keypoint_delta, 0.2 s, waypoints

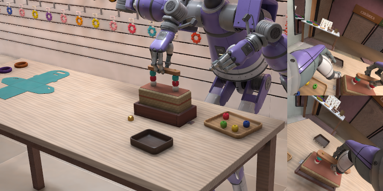R 46 548 1662, 0 100 1, -64 1 -77, 17, tips 15 31 123, 23 64 125, 6 64 125, -10 41 57. L 216 510 1558, -78 57 25, 30 0 95, 22, tips 15 -21 125, 15 -73 125, 6 -44 74, -10 -40 66. Base. Camera 736, -2 36 93, 100 5 0

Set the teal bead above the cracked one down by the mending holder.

R500482500491500488509500511t502518494i499490497m500491496r500500500 L473509513504499508499499500t500500500i500500500m500500499r500500500 B500500500
